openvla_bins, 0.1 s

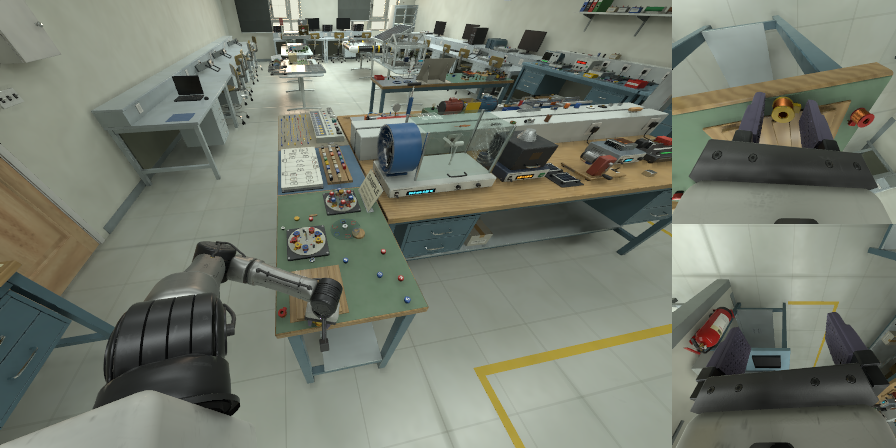R 373 537 -158, 0 71 70, -36 -65 67, 94. L -55 312 727, -17 68 71, -98 -20 -5, 44. Base. Head 69 45. Camera 750, 0 -71 -70

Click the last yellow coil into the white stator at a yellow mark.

128 128 128 128 128 128 255 128 128 128 128 127 129 12 128 128 128 128 128
